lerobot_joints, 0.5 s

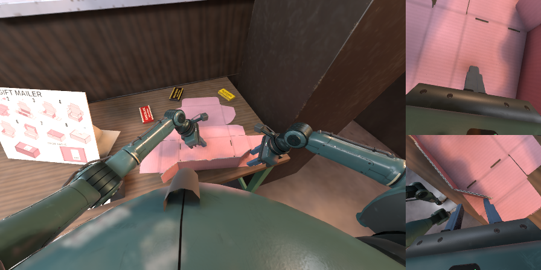R joints 25 60 -51 109 66 -56 -24, 402 -230 836, 20 37 -91, 88 -47 0, 46. L joints 42 3 -50 56 57 -67 -58, 514 -48 798, 2 -50 -86, -100 -2 -1, 0. Torso joints 464. Base. Head -5 52. Camera 103 -7 1385, 62 -6 -78, -9 -100 0
{"right_j1.pos": 24.6, "right_j2.pos": 59.9, "right_j3.pos": -51.3, "right_j4.pos": 109.0, "right_j5.pos": 66.4, "right_j6.pos": -56.2, "right_j7.pos": -24.5, "right_grip.pos": 42, "left_j1.pos": 42.3, "left_j2.pos": 2.7, "left_j3.pos": -49.9, "left_j4.pos": 55.8, "left_j5.pos": 57.5, "left_j6.pos": -67.3, "left_j7.pos": -57.9, "left_grip.pos": 0, "t1.pos": 463.9, "forward.pos": 0.0, "left.pos": 0.0, "turn_left.pos": 0.0, "pan.pos": -5.3, "tilt.pos": 51.7}

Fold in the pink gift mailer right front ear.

{"right_j1.pos": 28.7, "right_j2.pos": 47.2, "right_j3.pos": -54.8, "right_j4.pos": 109.0, "right_j5.pos": 55.5, "right_j6.pos": -63.5, "right_j7.pos": -13.7, "right_grip.pos": 31, "left_j1.pos": 42.1, "left_j2.pos": 2.1, "left_j3.pos": -50.1, "left_j4.pos": 53.8, "left_j5.pos": 57.6, "left_j6.pos": -66.9, "left_j7.pos": -58.6, "left_grip.pos": 0, "t1.pos": 463.3, "forward.pos": 0.0, "left.pos": -0.1, "turn_left.pos": 0.0, "pan.pos": -5.3, "tilt.pos": 51.7}
